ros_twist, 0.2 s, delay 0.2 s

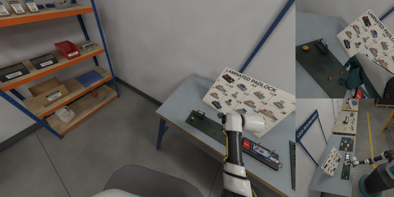R 519 -339 88, -1 -2 -100, 99 -16 -1, 19, tips 15 23 125, 15 70 126, 6 43 74, -10 40 66, -22 39 59. Base. Camera 69 17 691, 66 18 -73, 26 -96 0

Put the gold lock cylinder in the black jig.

twist: {linear: {x: 0.049, y: 0.144, z: -0.019}, angular: {x: 0.03, y: 0.01, z: 1.32}}
gripper: {position: 0.019}
thumb: {thumb_x: 0.000, thumb_y: 0.000, thumb_z: 0.000}
index: {index_x: 0.000, index_y: 0.000, index_z: 0.000}
middle: {middle_x: 0.000, middle_y: 0.000, middle_z: 0.000}
ring: {ring_x: 0.000, ring_y: 0.000, ring_z: 0.000}
little: {little_x: 0.000, little_y: 0.000, little_z: 0.000}
cmd_vel: {linear: {x: 0.000, y: 0.000}, angular: {z: 0.00}}
